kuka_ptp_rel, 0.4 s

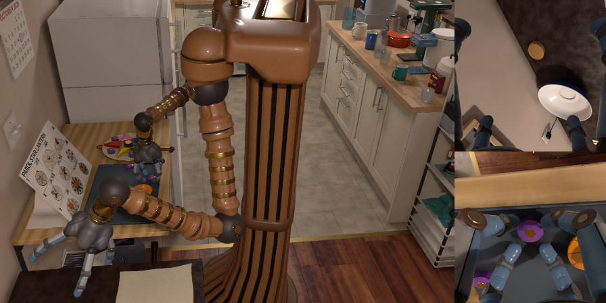R joints 55 46 -117 120 40 -93 20, 430 -81 27, 0 0 -100, 58 81 0, 47, tips 0 -33 179, 34 0 179, 0 34 179, -33 0 179. L joints -49 -23 101 132 41 -101 8, 413 627 245, 52 12 -85, -69 -53 -50, 195, tips 0 110 179, 110 0 179, 0 -110 179, -110 0 179. Torso joints 544. Base. Camera -169 1426 1192, 13 -83 -55, -99 -16 0

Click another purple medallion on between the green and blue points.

R: PTP_REL {A1 -0.04, A2 -0.04, A3 -0.02, A4 -0.29, A5 -0.05, A6 0.20, A7 -0.14}
